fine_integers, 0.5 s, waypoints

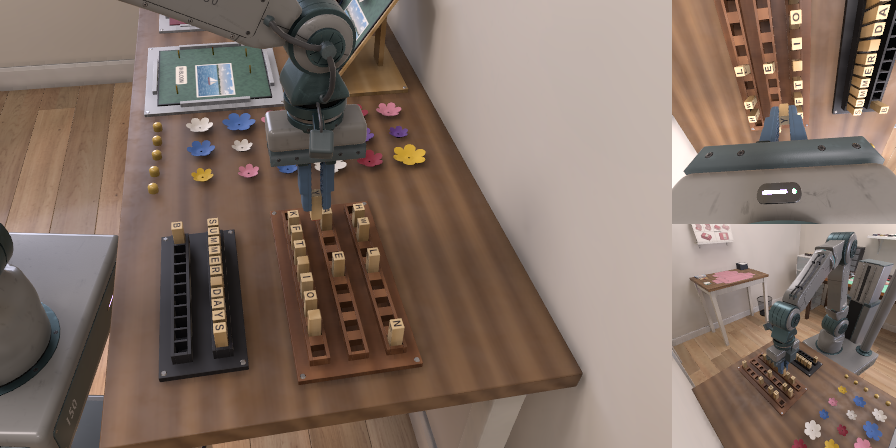R 478 110 99, 1 0 -100, -98 -19 -1, 13. Camera 495 -490 611, 1 73 -68, 100 1 3
47818,11046,9910,-24191,19955,-146,1293

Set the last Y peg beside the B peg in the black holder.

30500,8706,9601,-24210,19969,-123,0
